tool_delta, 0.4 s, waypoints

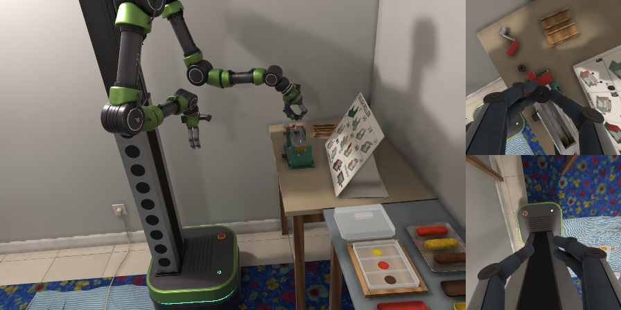R -245 697 1348, -1 100 -4, -2 -4 -100, 28, tips 0 -24 146, 12 22 147, -12 22 147. L 217 683 1482, 19 94 28, 81 2 -58, 17, tips 0 17 145, 12 -17 146, -12 -17 146. Base. Camera 1659, -6 50 86, 99 12 0

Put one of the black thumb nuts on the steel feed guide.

R500500500500500500501t500500500i500500500m500500500 L487497508500501492485t500492497i500509497m500508497 B500500500
